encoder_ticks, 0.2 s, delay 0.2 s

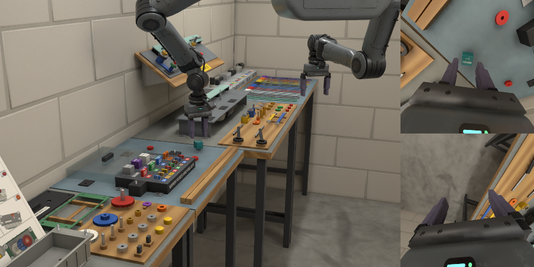R joints 13 0 -4 88 3 -101 2, 504 -218 175, 0 0 -100, 0 100 0, 94. L joints 51 54 -98 93 -48 -25 132, 363 318 67, 4 -1 -100, -18 98 -1, 42. Torso joints 680. Base. Camera -1393 677 610, 94 -20 -29, -21 -98 0
2190,2043,1999,3050,2078,904,2067,94,2625,2662,934,3109,1507,1767,3547,42,680,0,0,2048

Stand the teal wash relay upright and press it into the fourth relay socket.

2191,2043,2000,3050,2078,903,2067,94,2617,2641,944,3071,1490,1792,3579,42,680,0,0,2048
